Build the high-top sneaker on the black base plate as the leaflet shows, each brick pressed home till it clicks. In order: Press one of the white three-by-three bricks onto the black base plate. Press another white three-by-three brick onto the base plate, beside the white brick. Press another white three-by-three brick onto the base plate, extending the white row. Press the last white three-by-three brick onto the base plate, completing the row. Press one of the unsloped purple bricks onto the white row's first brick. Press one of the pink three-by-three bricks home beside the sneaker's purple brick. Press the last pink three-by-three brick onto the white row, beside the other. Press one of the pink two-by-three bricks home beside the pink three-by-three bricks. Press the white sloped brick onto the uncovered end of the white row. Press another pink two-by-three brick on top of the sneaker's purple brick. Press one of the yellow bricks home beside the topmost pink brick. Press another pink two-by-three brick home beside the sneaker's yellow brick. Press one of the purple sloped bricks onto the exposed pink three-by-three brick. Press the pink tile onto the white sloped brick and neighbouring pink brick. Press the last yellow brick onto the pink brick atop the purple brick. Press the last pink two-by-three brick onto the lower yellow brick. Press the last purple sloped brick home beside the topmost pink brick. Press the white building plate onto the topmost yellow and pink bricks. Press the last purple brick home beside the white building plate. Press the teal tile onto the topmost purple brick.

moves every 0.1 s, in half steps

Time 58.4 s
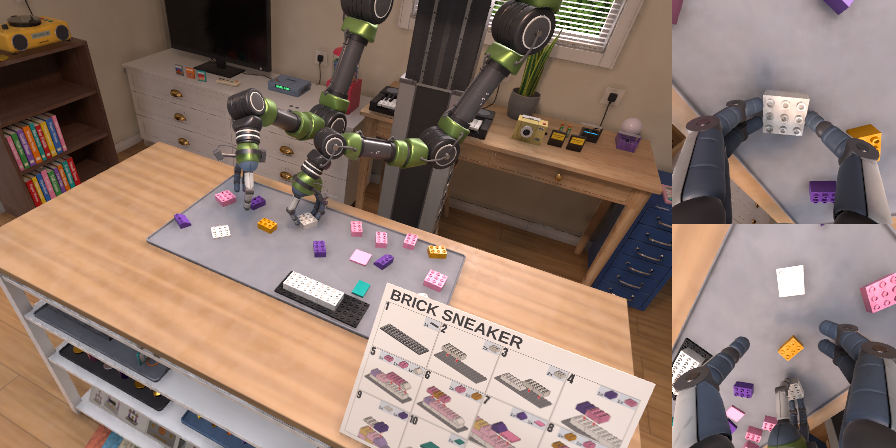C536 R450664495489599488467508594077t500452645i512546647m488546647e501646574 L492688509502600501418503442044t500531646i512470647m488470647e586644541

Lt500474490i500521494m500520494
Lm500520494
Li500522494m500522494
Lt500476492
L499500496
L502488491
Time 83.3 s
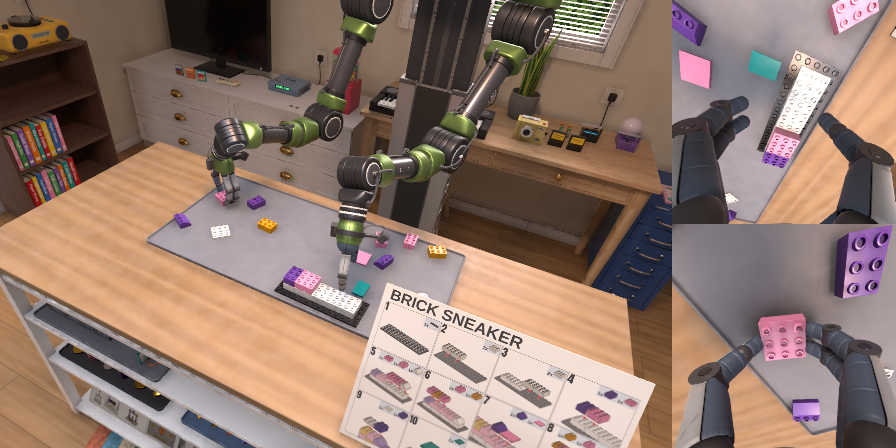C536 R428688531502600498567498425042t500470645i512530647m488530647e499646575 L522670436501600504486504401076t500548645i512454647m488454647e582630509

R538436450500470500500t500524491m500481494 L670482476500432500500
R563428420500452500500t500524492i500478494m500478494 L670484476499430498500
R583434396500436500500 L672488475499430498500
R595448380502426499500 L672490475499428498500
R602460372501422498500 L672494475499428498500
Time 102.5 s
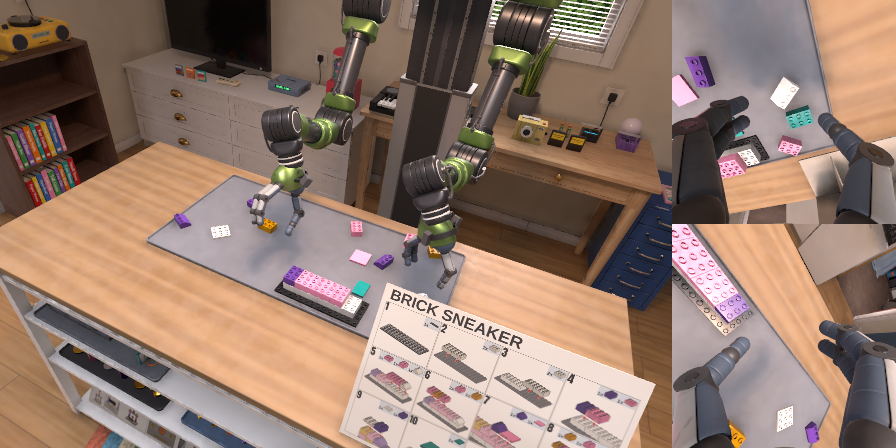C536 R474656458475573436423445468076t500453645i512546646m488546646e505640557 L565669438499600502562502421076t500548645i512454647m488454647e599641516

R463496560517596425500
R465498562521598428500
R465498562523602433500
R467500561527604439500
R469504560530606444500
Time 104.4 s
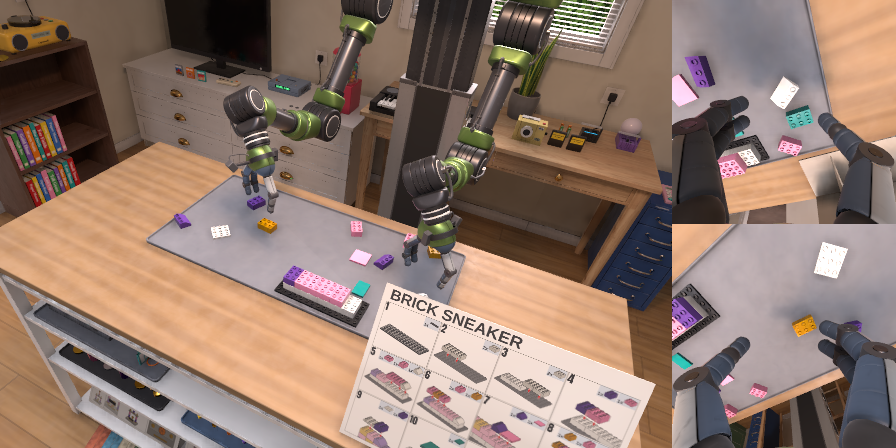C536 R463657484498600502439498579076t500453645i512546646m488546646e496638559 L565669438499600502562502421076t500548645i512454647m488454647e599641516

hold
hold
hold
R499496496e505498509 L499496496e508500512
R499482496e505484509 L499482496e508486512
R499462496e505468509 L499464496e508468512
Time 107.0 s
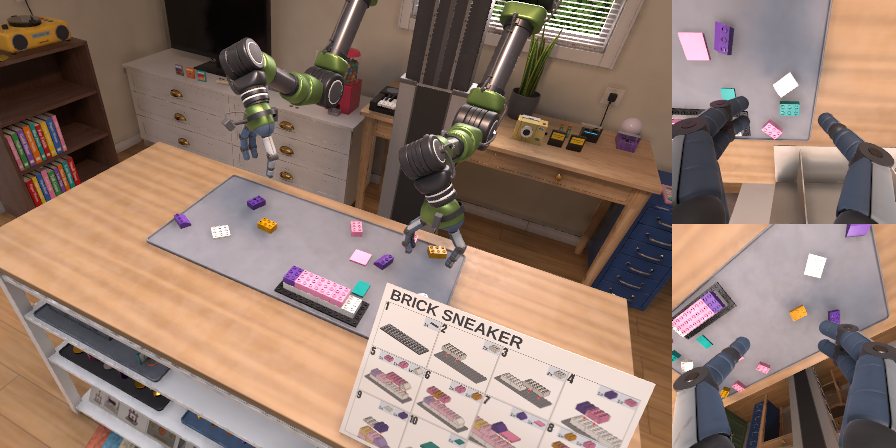C536 R463631484498600502439498579076t500453645i512546646m488546646e496612559 L565658438498600501590502457076t500548645i512454647m488454647e597613513

L492628494500394500500
L494620493500400500500
L496596495499420498500
L496570495499442498500
L498540494500468500500
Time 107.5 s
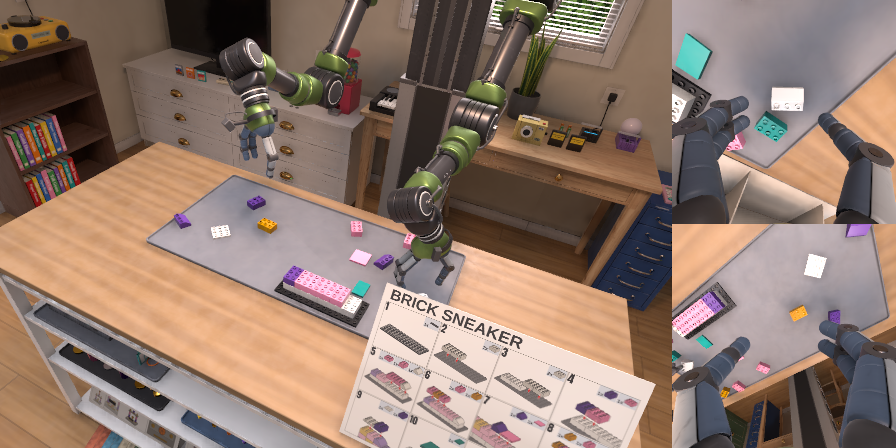C536 R463631484498600502439498579076t500453645i512546646m488546646e496612559 L564677437499600500599501513076t500548645i512454647m488454647e592606503

hold
L498510494
hold
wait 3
L501518496t500496500i500504500m500504500
L503530495t500495500m500505500
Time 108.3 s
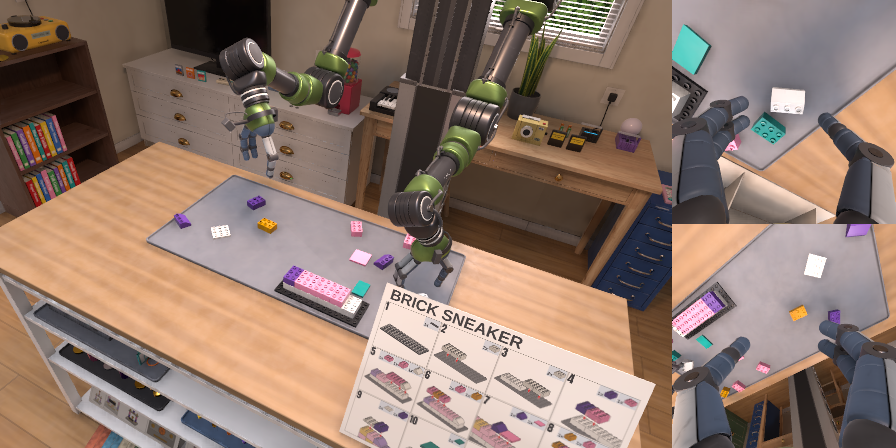C536 R463631484498600502439498579076t500453645i512546646m488546646e496612559 L564679437498600500598502519076t500547645i512454647m488454647e592604502

L503544495t500495500i500505500
L502550493499498498500t500495500i500505500m500505500
L500552492t500495500i500505500m500505500
L497550490i500505500
L495540491t500493499i500505499m500505499
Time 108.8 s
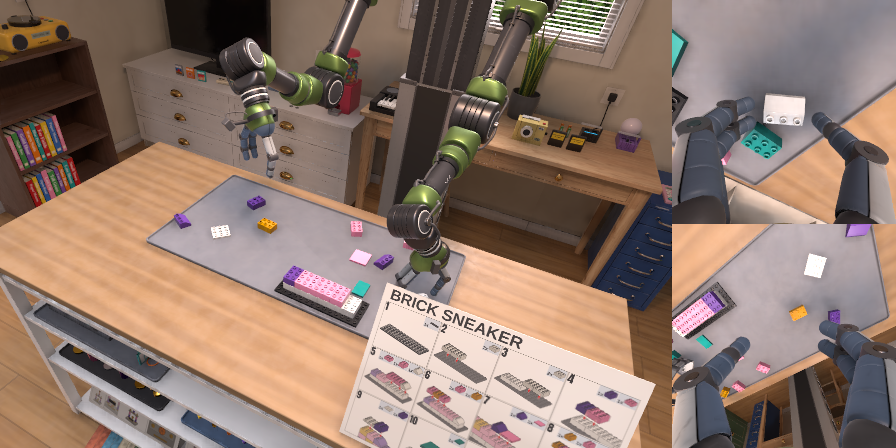C536 R463631484498600502439498579076t500453645i512546646m488546646e496612559 L565688437499600500598501520061t500540645i512461647m488461647e590602499

L495530491t500499500i500502500m500502500
L496520493
hold
hold
hold
Lt500492500i500509500m500508500
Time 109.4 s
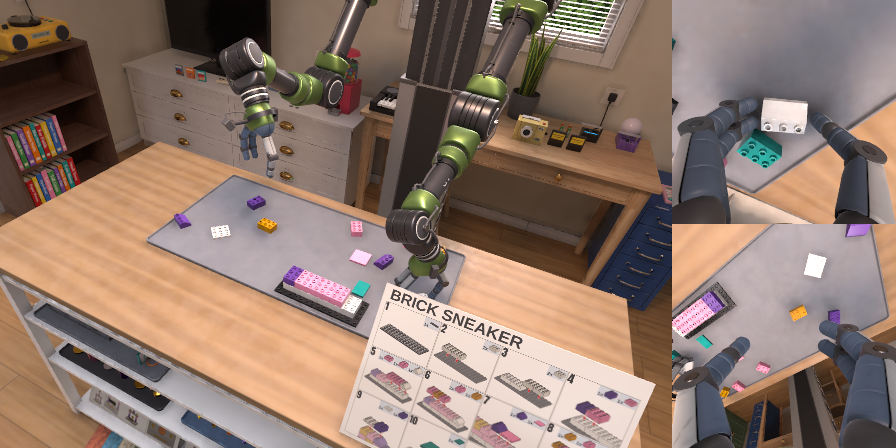C536 R463631484498600502439498579076t500453645i512546646m488546646e496612559 L565690437499600499598501520058t500538645i512463647m488463647e589600497

Lt500488500i500512500m500512500
Lt500488500i500512500m500512500
Lt500497499i500502499m500502499
Lt500489497i500508498m500508498
Lt500479493i500516495m500515495
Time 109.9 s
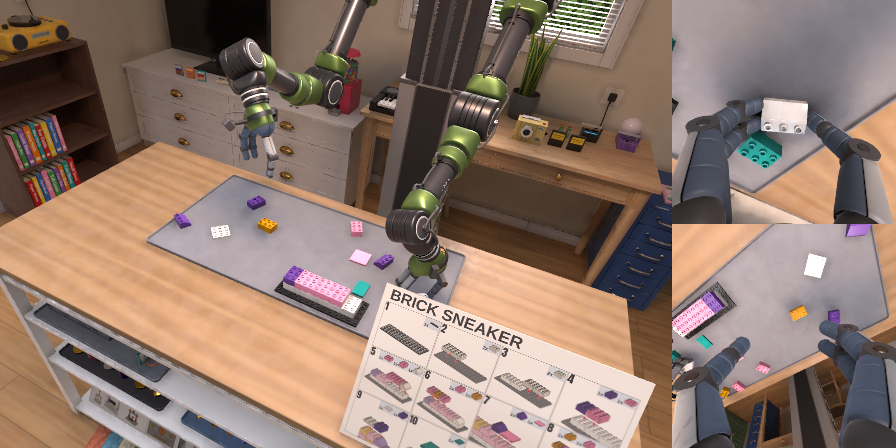C536 R463631484498600502439498579076t500453645i512546646m488546646e496612559 L565690437499600499598501520043t500531645i512470647m488470646e589600497

Lt500475491i500520494m500519494
hold
Lt500475492i500522494m500521495
Lt500476492m500521494
L495500491500502500500
L493484491500506500500
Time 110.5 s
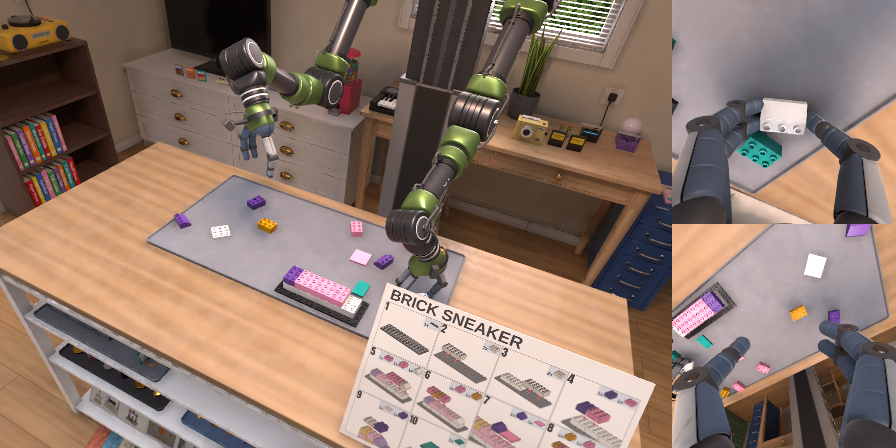C536 R463631484498600502439498579076t500453645i512546646m488546646e496612559 L565690437499600499598501520041t500529644i512471647m488470646e589600497

L485456492500520500500
L472426489500542500500
L457402487500566500500
L444392484500584500500
L434392481502598499500
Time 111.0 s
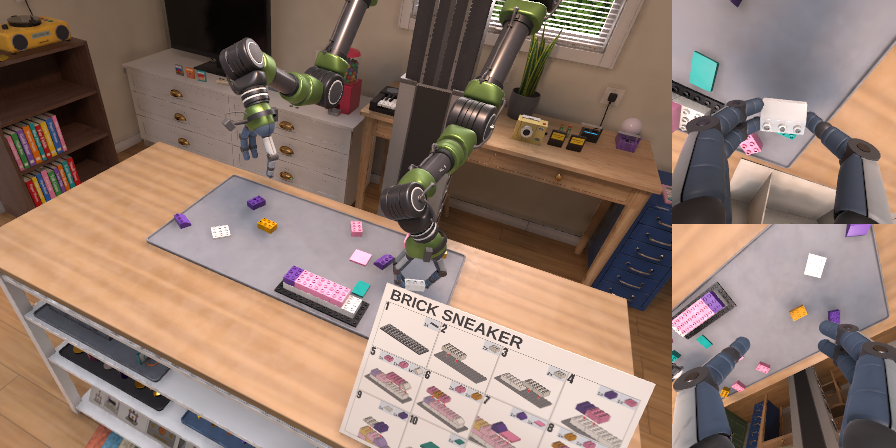C536 R463631484498600502439498579076t500453645i512546646m488546646e496612559 L559674436498600500599502488041t500529644i512471647m488470646e590606505

L430394478502606499500
L430400478500610500500
L430404478500612500500
L427408477500612500500
L427410477500612500500
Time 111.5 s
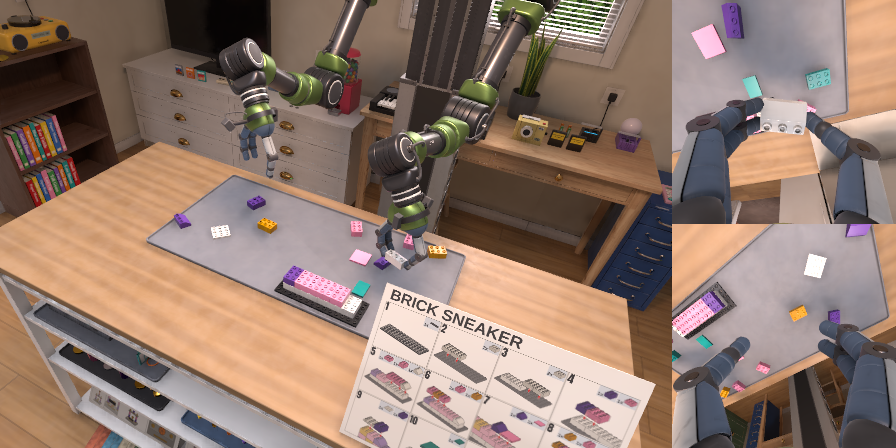C536 R463631484498600502439498579076t500453645i512546646m488546646e496612559 L546654433498600502568503426041t500529644i512471647m488470646e588607508

L425414477500614500500
L425418477498614501500
L427424475499612502500
L429432476501606502500
L440450479501592502500
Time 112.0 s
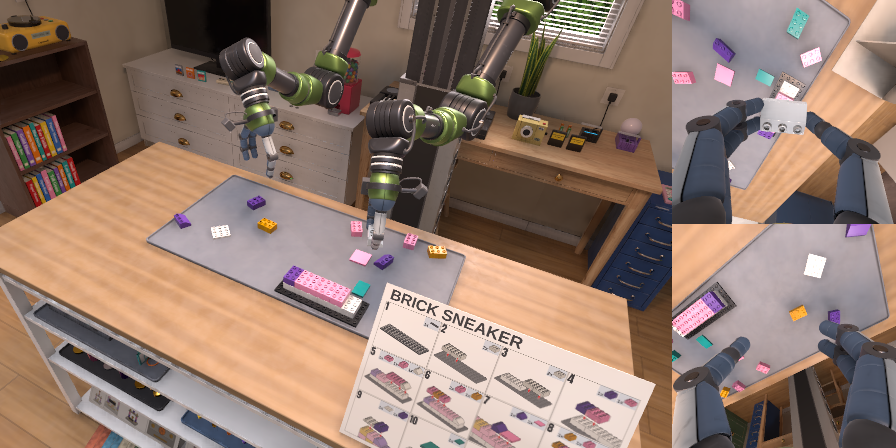C536 R463631484498600502439498579076t500453645i512546646m488546646e496612559 L529635429501600503486503401041t500529644i512471647m488470646e584603505

L456472483500568500500
L472490487499544502500
hold
L494502493501508502500
hold
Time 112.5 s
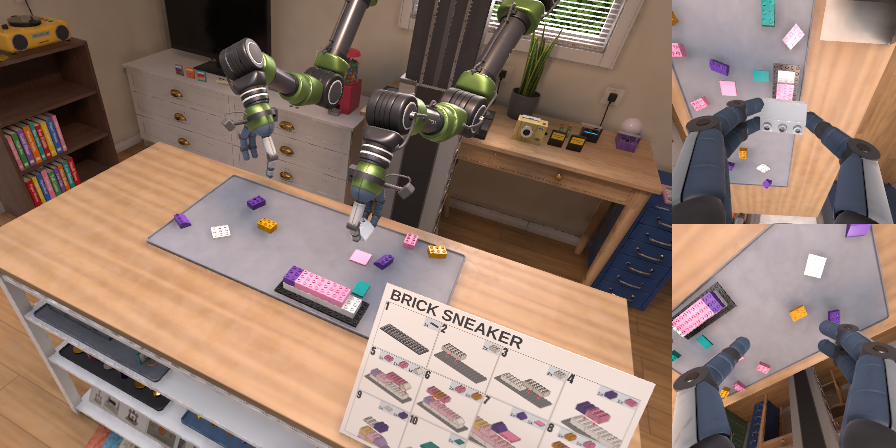C536 R463631484498600502439498579076t500453645i512546646m488546646e496612559 L523631427501600502454502411041t500529644i512471647m488470646e582600502

L499504496
hold
L499506496
R499510496e505514511 L499512496e506520513
R499522496e505526511 L499524496e506532513
R499538496e505542511 L499538496e506548513
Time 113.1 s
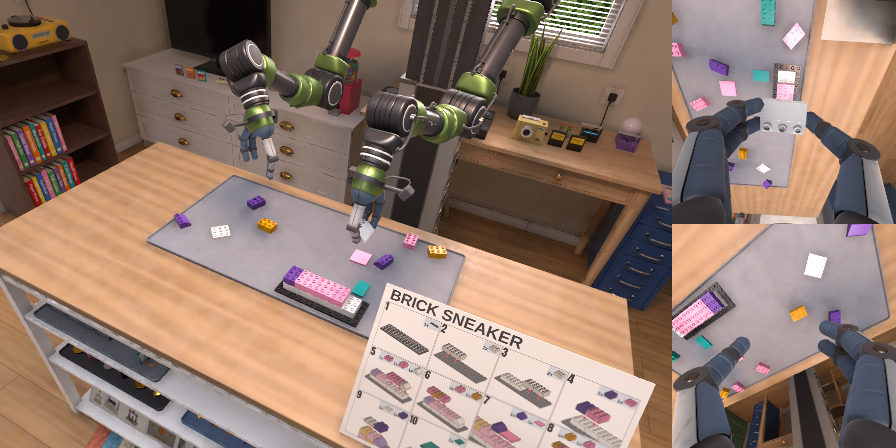C536 R463633484498600502439498579076t500453645i512546646m488546646e496613559 L523632427501600502455502411041t500529644i512471647m488470646e582601502

R499554496e505554511 L498554494e506560513
R499566496e508562514 L498566494e508568514
R499568496e508564514 L498570494e508568514
R499564496e508562512 L499564496e508568514
R501558496e505560511 L499560496e506566513
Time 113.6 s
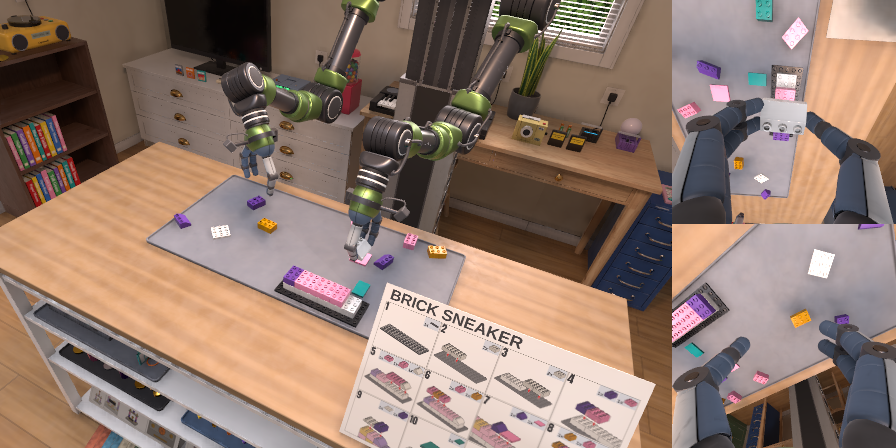C536 R463645484498600502439498579076t500453645i512546646m488546646e496623560 L523645427501600502455503411041t500529644i512471647m488470646e583611502

R501554496e505560509 L499554496e505564511
R501554496e505560509 L499554496e505564511
R499554496e505560509 L499554496e505564511
R499554496e505560509 L499556496e505564511
R499556496e505560511 L499558496e505566511
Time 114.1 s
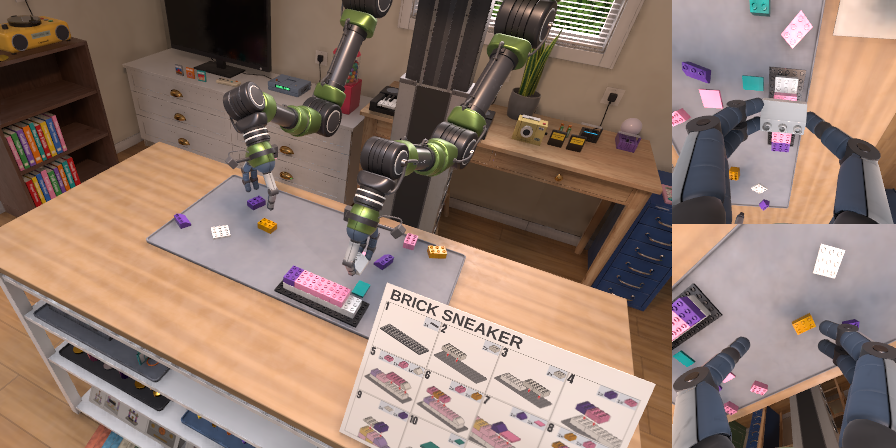C536 R463656484498600502439498579076t500453645i512546646m488546646e497635559 L523656427501600502455503411041t500529644i512471647m488470646e583622502

R499556498e505560509 L499558496e505566511
R499556498e505560509 L499558496e505566511
R499556498e505560509 L497556497e505564511
R499552496e504558507 L497552497e505562509
R499540496e502552506 L498540494e502558508
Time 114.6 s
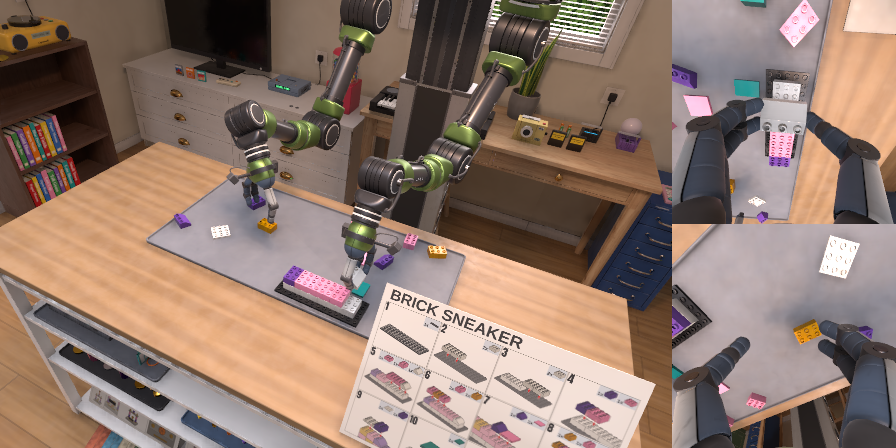C536 R463667484498600502439498579076t500453645i512546646m488546646e497646560 L523666427501600502455503411041t500529644i512471647m488470646e583633503

R499524496 L498524494
hold
hold
L499506498
hold
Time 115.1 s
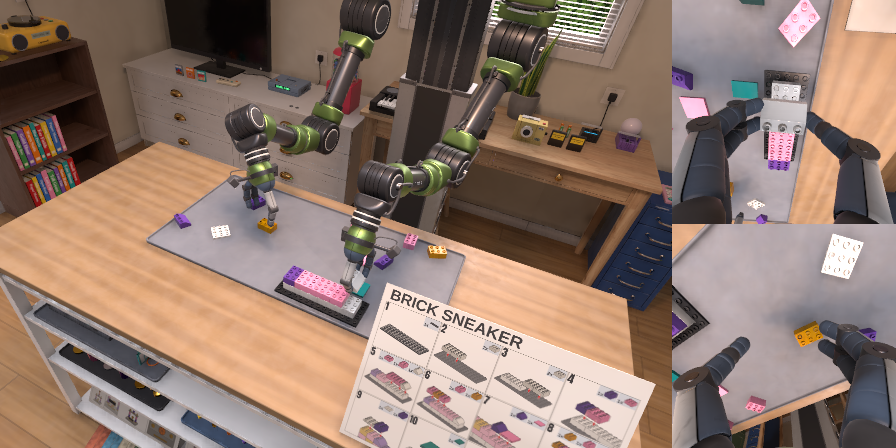C536 R463668484498600502439498579076t500453645i512546646m488546646e496649559 L523668427501600502455502411041t500529644i512471647m488470646e582637502

hold
hold
L498518494
L498532494
L498542494
L498544492
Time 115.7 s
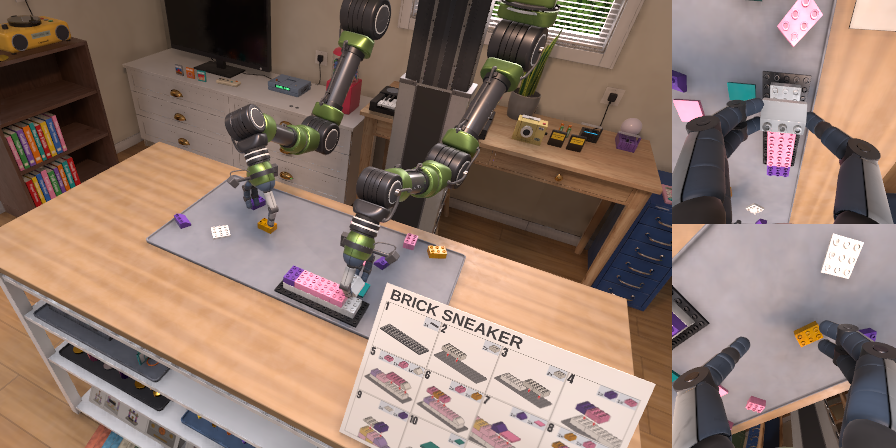C536 R463668484498600502439498579076t500453645i512546646m488546646e496649559 L523671427501600502455503411041t500529644i512471647m488470646e583638503

L498540494
L498536494
L499528496
L499522496
hold
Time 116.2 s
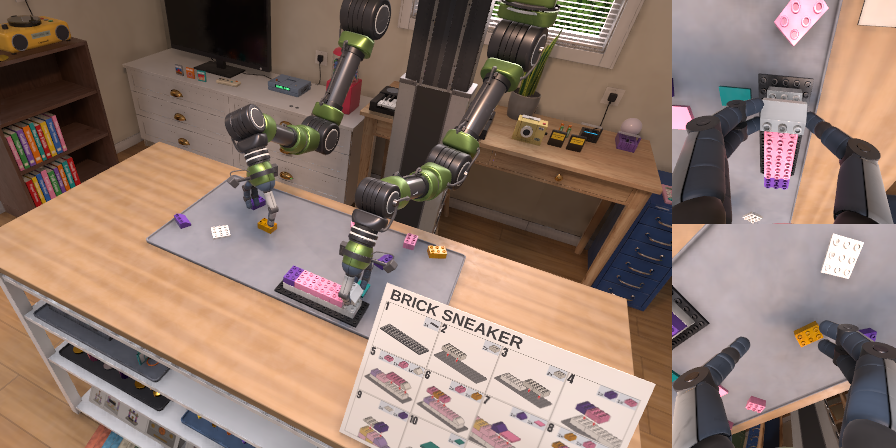C536 R463668484498600502439498579076t500453645i512546646m488546646e496649559 L523677426501600502455503411041t500529644i512471647m488470646e583638503

hold
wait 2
L499512496499498498500
L501520496501498496500
L499528496
L497530497
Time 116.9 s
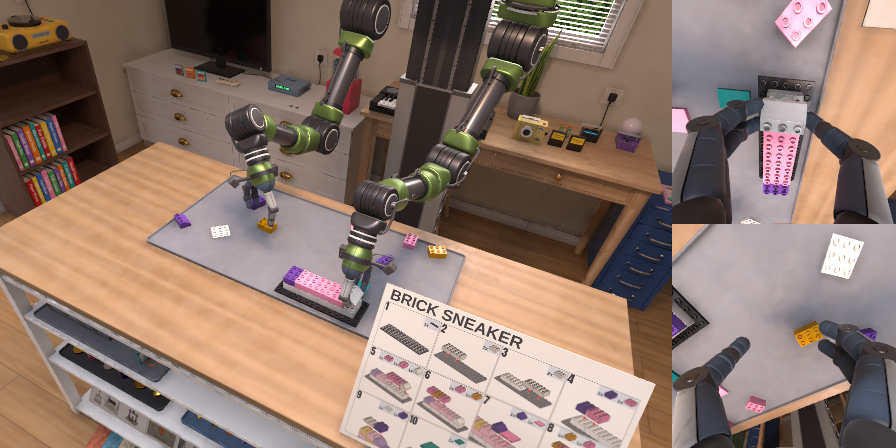C536 R463668484498600502439498579076t500453645i512546646m488546646e496649559 L523680426503600503455503411041t500529644i512471647m488470646e583638503

L495526497
L497522497
L499518496
L499516496
L499514498
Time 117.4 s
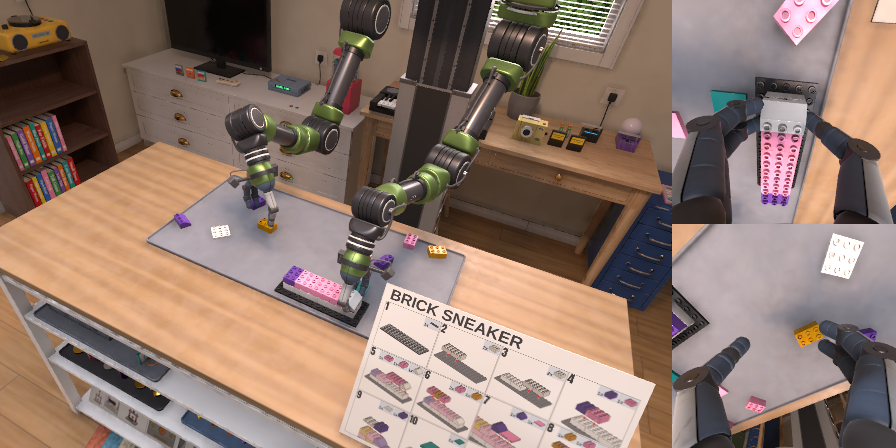C536 R463668484498600502439498579076t500453645i512546646m488546646e496649559 L523684426503600503455504411041t500529644i512470646m488470646e583639504

L499514498
L498520494
L498526492504500499500
L498530492t500477493i500522493m500522493
L499536496
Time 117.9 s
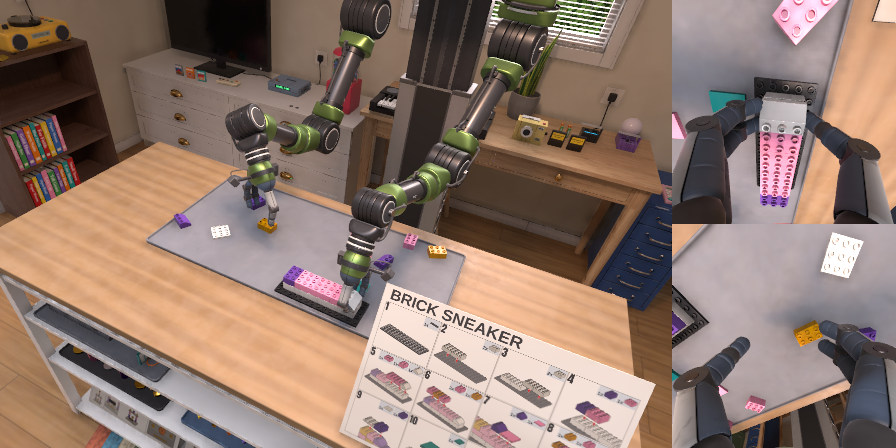C536 R463668485498600502439498579076t500453645i512546646m488546646e496649559 L523684426503600503455504411041t500528644i512470646m488470646e583638503

L501534496500500500500
L501528498498500501500t500476492i500522494m500521495
L501518498
L499508498
L499506496
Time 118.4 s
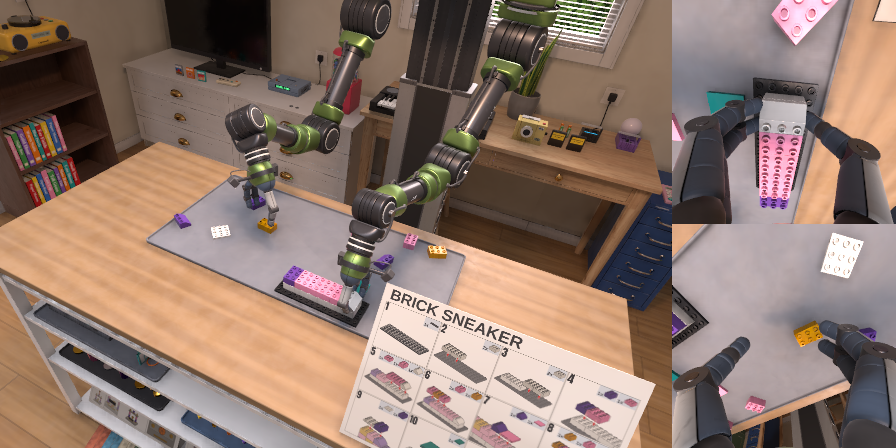C536 R463668485498600502439498579076t500453645i512546646m488546646e496649559 L523685426502600502455503411041t500528644i512470646m488470646e583638503

hold
L499506498
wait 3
L499506496t500488497i500511498m500511498
L499504496t500499500i500501500m500501500
Lt500501500i500499500m500499500
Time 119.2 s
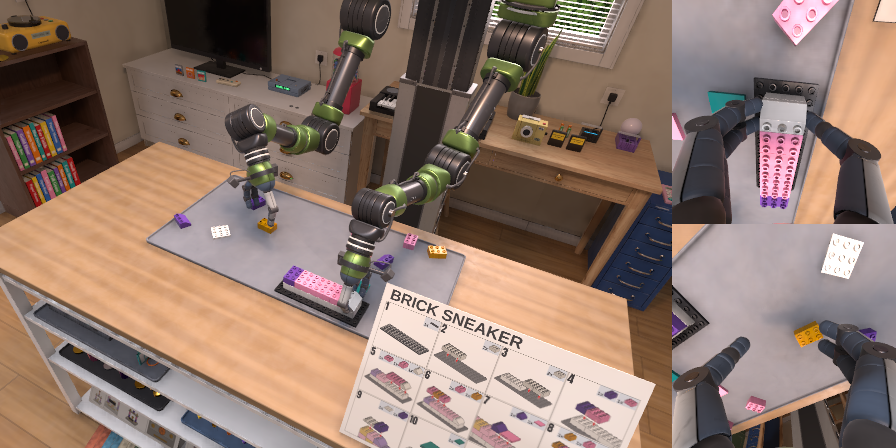C536 R463668484498600502439498579076t500453645i512546646m488546646e496649559 L523684426502600502455503411043t500530644i512469647m488469646e583639504

L499500496t500502500i500497500m500497500
L499486498t500503500i500496500m500496500
L500468506500498500500t500508500i500492500m500492500
L500440531500492500500t500518500i500486500m500487500
L503422563500484500500t500515501i500488500
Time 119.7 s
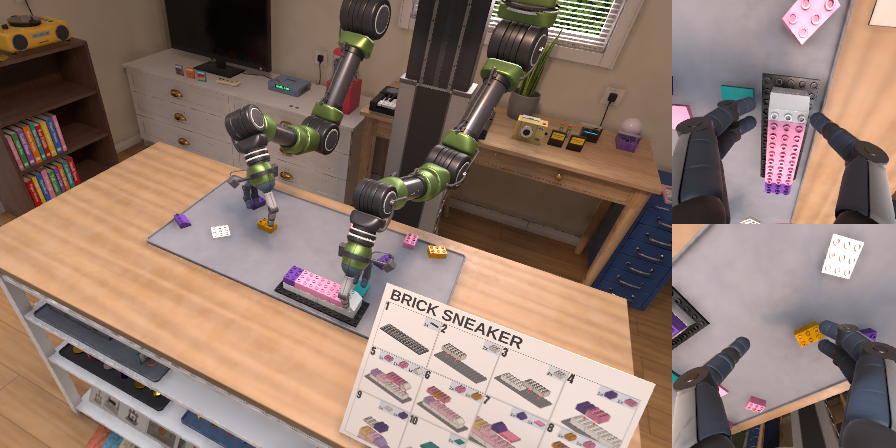C536 R463668484498600502439498579076t500453645i512546646m488546646e496649559 L523678429502600502458503410066t500542645i512459647m488459646e583639505

L507420602500476500500t500509501m500492500
L510434632500470500500
L511454653502468499500
L512472663502466499500
L513490667502466499500
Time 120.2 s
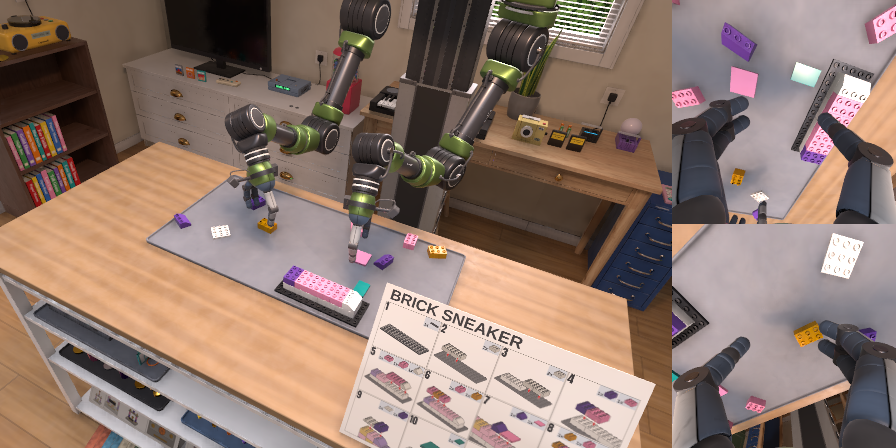C536 R463668485498600502439498579076t500453645i512546646m488546646e496649559 L525665458501600502478502403076t500547646i512454647m488454646e586649519

L513504669502468499500
L513518669502470499500
L514530664502472499500
L513546652502476499500
L512558634502480499500
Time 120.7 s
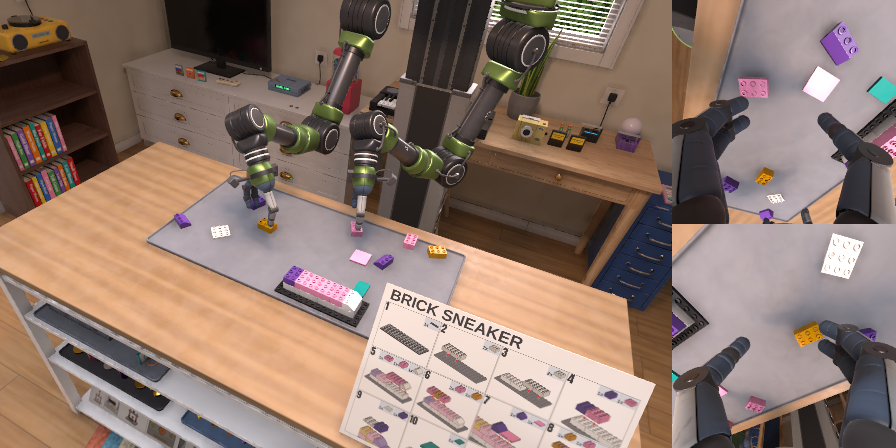C536 R463668485498600502439498579076t500453645i512546646m488546646e496649559 L528670492500600501498501400076t500547646i512454647m488454646e593657537

L510562595
L505556557502492499500
L502538522
hold
hold
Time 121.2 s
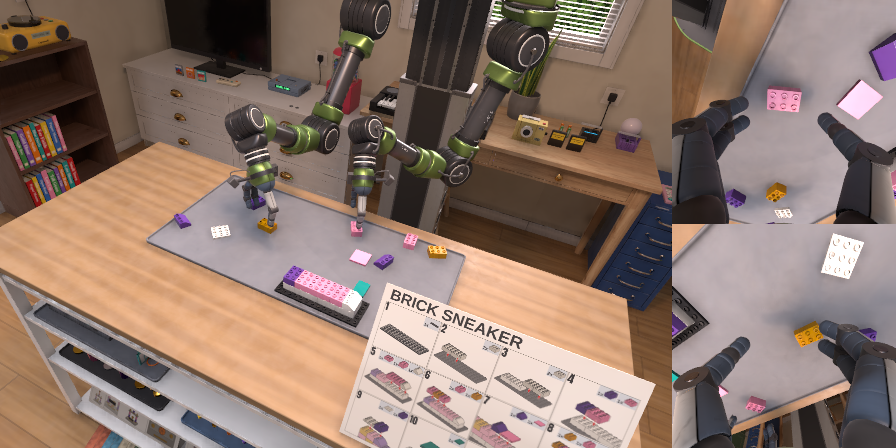C536 R463668484498600502439498579076t500453645i512546646m488546646e496649559 L529678502500600502502502400076t500547646i512454647m488454646e600660544

hold
hold
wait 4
L502514499t500495500i500505500m500505500
L502526499
L502538499i500505500m500505500
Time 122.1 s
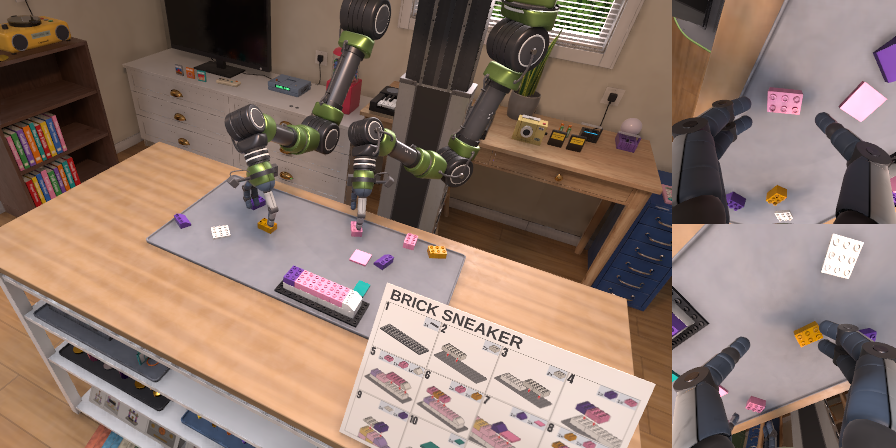C536 R463668484498600502439498579076t500453645i512546646m488546646e496649559 L529680503500600502502502400069t500543646i512457647m488458646e601661544

L501544498502502499500t500495500i500505500m500505500
L501546498t500495500i500505500m500505500
L501544498i500503500m500503500
L499536498500500500500t500488498i500509499m500509499
L499524498t500496500i500503500m500503500
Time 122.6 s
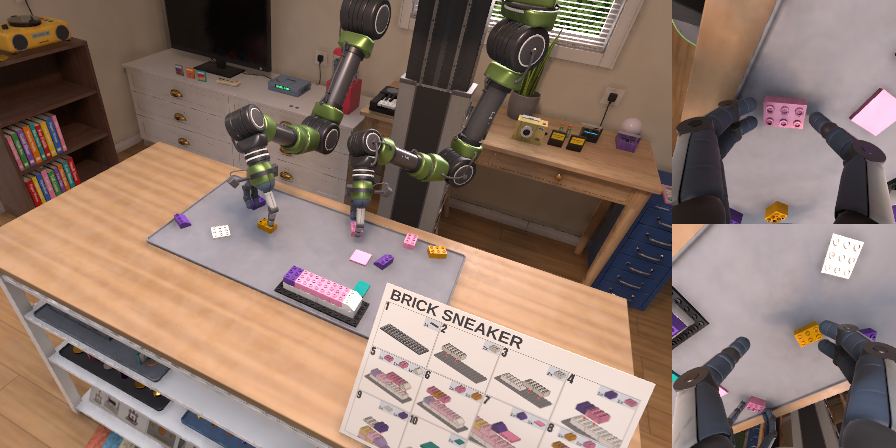C536 R463668484498600502439498579076t500453645i512546646m488546646e496649559 L529688503500600503502503400052t500534645i512464646m488465646e603661545

L499514498t500501500i500501500m500500501
Lm500497501
Li500498500
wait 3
Lt500492500i500508500m500509500
Lt500488500i500512500m500512500
